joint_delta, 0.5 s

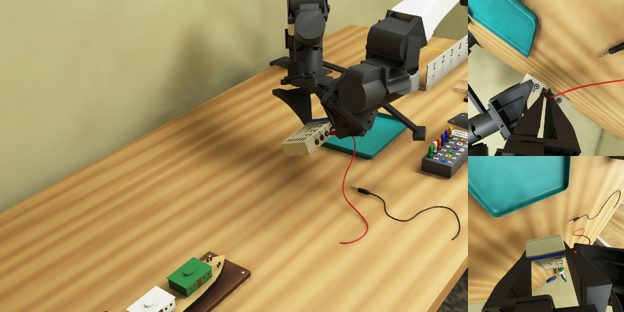R joints 48 36 71 39 92 40, 408 113 84, 41 39 -82, -20 92 34, 60. L joints 1 23 91 60 38 -53, 427 183 96, 6 -78 -62, 86 36 -37, 7. Camera 1193 852 629, -52 -70 -49, -77 63 -8

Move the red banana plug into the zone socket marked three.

R497500504500500495490 L504497513475499526493
